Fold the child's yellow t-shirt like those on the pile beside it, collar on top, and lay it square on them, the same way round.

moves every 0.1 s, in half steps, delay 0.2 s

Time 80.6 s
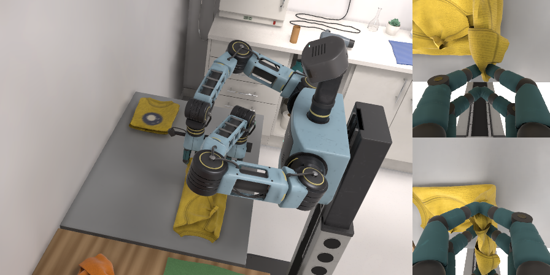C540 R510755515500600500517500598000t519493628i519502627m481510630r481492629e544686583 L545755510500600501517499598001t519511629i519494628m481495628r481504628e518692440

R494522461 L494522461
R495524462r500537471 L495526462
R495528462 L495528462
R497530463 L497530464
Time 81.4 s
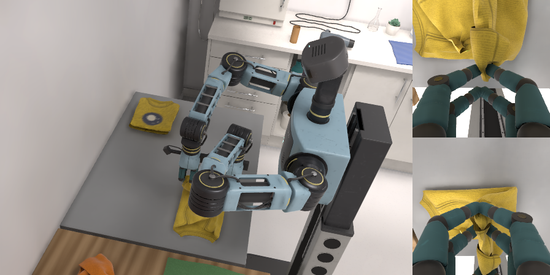C540 R508763502500600500518500598000t519493628i519502627m481510630r481492629e540691570 L543763497500600500518500598001t519511629i519494628m481495628r481504628e519696427

R497536469 L497536469
R498536467 L497536469
R498536467 L497536469
R497536469 L497534469
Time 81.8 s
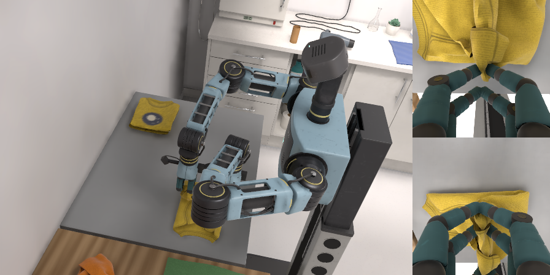C540 R507770497500600500518500598000t519493628i519502627m481510630r481492629e538695564 L542770491500600500518500598001t519511629i519494628m481495628r481504628e521699421

R496534471 L497534469e512508468
R496532473 L498532471
R497530473 L497530473
R499526480 L497526480
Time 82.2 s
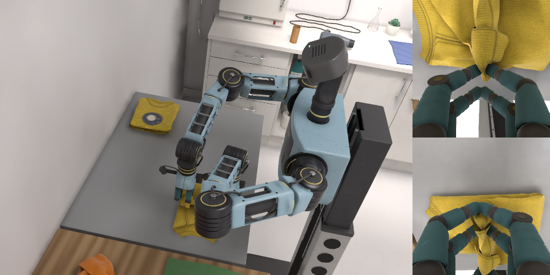C540 R506776491500600500518500598000t519493628i519502627m481510630r481492629e538699558 L541776486500600500518500598001t519511629i519494628m481495628r481504628e523701415

R501520485 L499520485
R501510492
hold
hold
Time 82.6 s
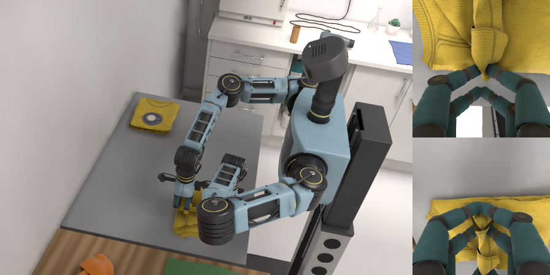C540 R505780488500600500518500598000t519493628i519502627m481510630r481492629e538703553 L540780482500600500518500598001t519511629i519494628m481495628r481504628e524703412

L502500501
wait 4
R502500505 L503498503
hold
hold
hold
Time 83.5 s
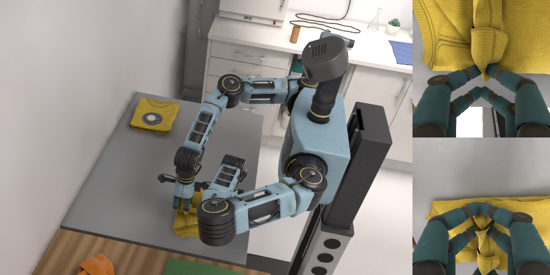C540 R505780487500600500518500598000t519493628i519502627m481510630r481492629e538703553 L540780482500600500518500598001t519511629i519494628m481495628r481504628e525703411

hold
Rt500520488i500472478m500463473r500534475 L501500503t500476485i500533475m500531476r500469475
R502498501t500509495i500486491m500478487r500520489 L501502503t500487494i500518490m500516490r500484490
Rt500495502i500507502m500498499r500499500 Lt500501500i500497501m500496501r500504501
Rt500490503i500514504m500507501r500491502 Lt500506502i500489503m500488503r500512503
Rt500491503m500507501r500490502 Lt500506502i500488503
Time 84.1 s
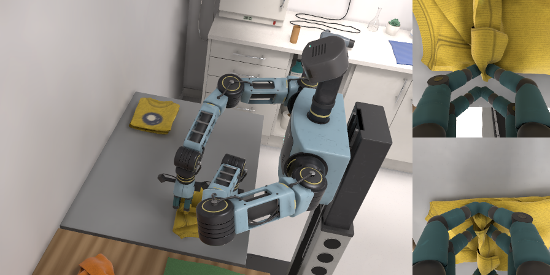C540 R505780488500600500518500598000t519493628i519503627m481511630r481492629e538703553 L540780482500600500518500598002t519512629i519494628m481495628r481505628e524703412

Rm500507501r500491502 Lt500506502i500488502
Ri500505501m500503500r500496501 Li500495501
Rt500497500i500504500m500503500r500497500 Lt500503500i500497500m500496500r500504500
R503498499i500503500r500499500 L503498497t500501500m500497500
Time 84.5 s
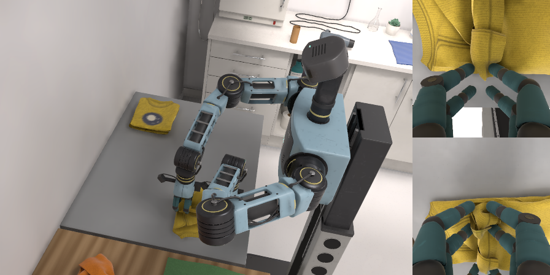C540 R505780488500600500518500598016t519484631i519515631m481517631r481482631e538703553 L540780482500600500518500598020t519518631i519482631m481484631r481515631e524703412

R502498494497500501500t500496500i500505500m500503500r500497500 L502498494497500501500t500502500i500498500m500496500r500505500
R501498492496500500500 L501498492496500500500
R502498490493500502500t500496500i500505500m500504500r500496500 L499500491t500504500i500497500m500496500r500504500
R501498492 L499500491496500500500i500497500r500503500
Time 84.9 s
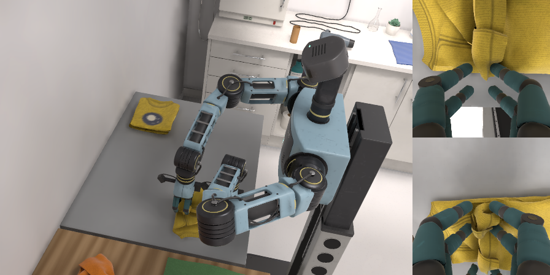C540 R505780487500600499518501598023t519480631i519519631m481520631r481480631e538703553 L540780482500600499518501598024t519520631i519480631m481481631r481519631e525703411

R501498492495500502500t500496500i500504500m500504500r500496500 L499500491495500502500t500504500i500496500m500496500r500504500
R499498491495500502500 L500498489493500502500
R499498491493500502500t500496500i500504500m500504500r500496500 L502498490t500504500i500496500m500495500r500504500
R499500491 L502498490494500500500r500503500
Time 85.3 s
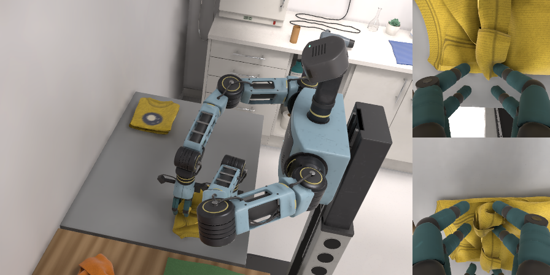C540 R505780485499600496518504598031t519476631i519524631m481524631r481476631e538703553 L540780480499600496518504598031t519524632i519477631m481477631r481523631e525703411

R501500492494500500500t500496500i500504500m500504500r500496500 L499498491495500502500t500504500i500496500m500495500r500504500
R502498490m500503500 L499498491495500502500m500497500
R502498490495500502500t500497500i500503500m500503500r500497500 L499500491495500502500t500502500i500496500m500497500r500503500
R502498490495500502500 L501500492494500500500
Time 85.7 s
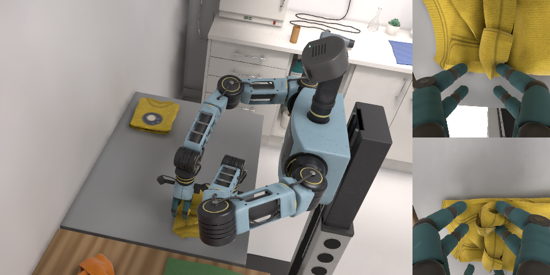C540 R504780483499600493518507598039t519472631i519528631m481527631r481473631e538704553 L540780478499600493517507598039t519528632i519473631m481472631r481527631e525703411

R501496492493500502500 L501498492494500500500i500498500
R501488492m500501500 L501490492493500502500r500501500
R501480492494500500500 L501480492t500501499
R500474494 L500474494
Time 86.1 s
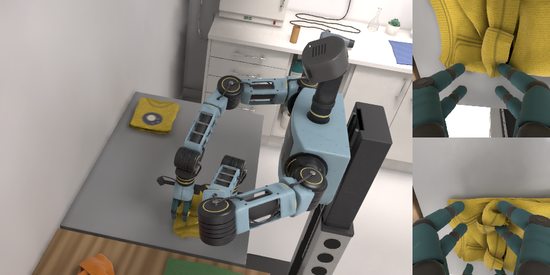C540 R504780481498600490518510598043t519470631i519530631m481529631r481471631e538704553 L539780476499600490517510598043t519530632i519470631m481470631r481529631e525702411

R501472498497500501500 L501470496
R502470501 L503470499
R502470501 L504472501498500499500
R502470501 L502472501
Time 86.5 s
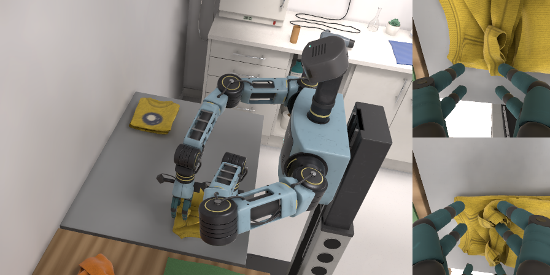C540 R504776480498599488518512598044t519470631i519530631m481530631r481470631e538703553 L539776475498599489517511598044t519530631i519470631m481470631r481530631e525700410

R502472501 L502472501
R504480501 L502480501
hold
hold
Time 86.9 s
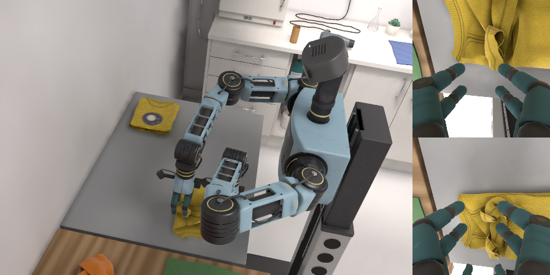C540 R504771480498599488518512598044t519470631i519530631m481530631r481470631e538701554 L539771475498599488517512598044t519530631i519470631m481470631r481530631e526698409

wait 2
R502498507t500502500i500497500m500496500r500504500 L502498507t500498500i500504499m500504499r500496499
R503498514t500506499i500490498m500490498r500510498 L501498513t500494499i500511498m500511498r500489498
R504498523t500503499i500495499m500495499r500505499 L502498522t500497500i500506499m500506499r500494499
R506500530t500511498i500483496m500483496r500516496 L502500529t500488498i500518495m500517496r500483496
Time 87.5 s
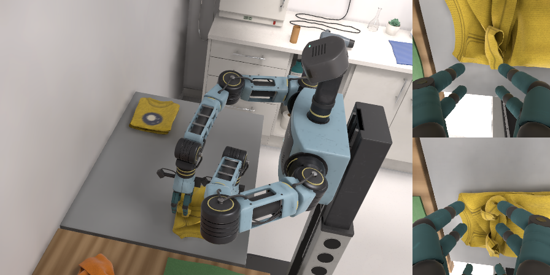C540 R504771480498599488518512598043t519470631i519529631m481529631r481471631e538700554 L539771475498599488517512598044t519530631i519470631m481470631r481529631e526698409

R507500537t500502500i500497500m500496500r500503500 L500500532t500499500i500503500m500502500r500498500
R506500539500498500500t500510498i500486496m500485496r500515496 L502500535t500490498i500514496m500514496r500486496
R508500540t500500501i500501501m500500501r500500501 L501500537t500499502i500495503m500496503r500504503
R506502539t500508498i500488496m500488496r500512496 L503502537t500496499i500505499m500505499r500495499e484496541
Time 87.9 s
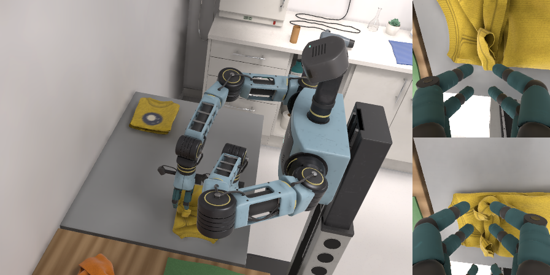C540 R504771484498599488518512598023t519479629i519517629m481517629r481483629e538699559 L539771479498599488517512598022t519521629i519484628m481483628r481517629e524698414

R509504538500500500500t500500502i500505503m500506503r500495503e502494533 L503504537499500502500t500500502i500495503m500495503r500505503
R509506538t500503500i500496500m500495500r500504500e503492531 L503506536t500495499i500507499m500507499r500493499
R509512538t500499502i500505503m500506503r500494503 L505512536t500499501i500498502m500498502r500502502
R507518537498500499500t500503499i500495499m500495499r500505499 L507518537t500496499i500508498m500507498r500492498
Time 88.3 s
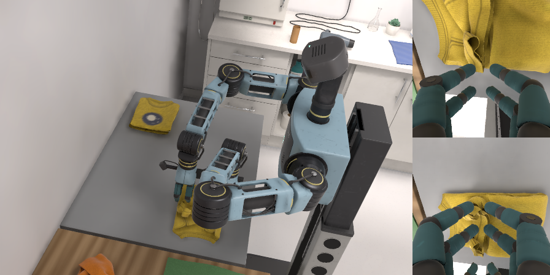C540 R505771491498599488517512598012t519484629i519511627m481510628r481489628e538699565 L539771485498599488517512598017t519519630i519485629m481485629r481515629e521698420

R507522533t500512496i500483493m500483493r500517493 L509522533499500502500t500488495i500519492m500518492r500482492
R506524528497500501500t500501500i500500501m500499500r500501500 L508524529t500499500i500502500m500501500r500498500
R505526519t500505499i500494498m500493498r500507498 L508526518497500501500t500496499i500506498m500506498r500494498
R505526508497500501500t500496503i500509505m500508504r500492504 L505526508t500504504i500490505m500493504r500508504
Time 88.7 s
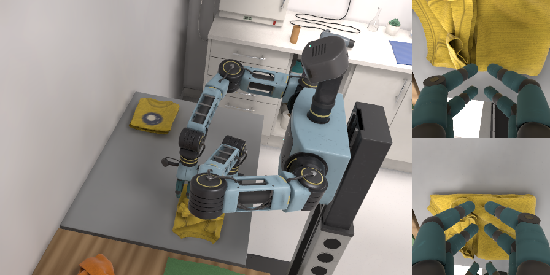C540 R506774496498599487517513598007t519486629i519510628m481509629r481491628e539698570 L539774491497599487517513598006t519514629i519491629m481490628r481509628e519699428

R503526499t500501500i500499500m500498500r500502500 L503526499497500501500t500500501i500499501m500501501r500499501
R500526494497500501500t500497502i500507503m500507503r500493503 L501526492t500503502i500492503m500494503r500507503
R500520489m500505501 L501520487
R501512485 L499512487498500499500
